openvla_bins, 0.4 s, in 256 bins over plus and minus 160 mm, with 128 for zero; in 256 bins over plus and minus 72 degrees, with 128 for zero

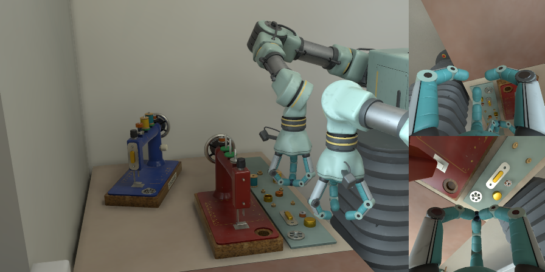R 222 124 1148, 3 96 29, 96 -10 25, 8, tips 0 -13 131, 11 6 132, -10 5 132. L 274 165 930, 3 96 29, -91 14 -38, 33, tips 0 24 133, 21 -12 132, -21 -12 132. Base. Camera 600, -3 -96 -29

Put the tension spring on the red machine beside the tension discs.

61 70 134 128 128 128 0 128 128 128 128 128 128 128 128 128 128 128 128 128 128 128 60 128 128 128 128 128 128 128 128 128 128 128 128
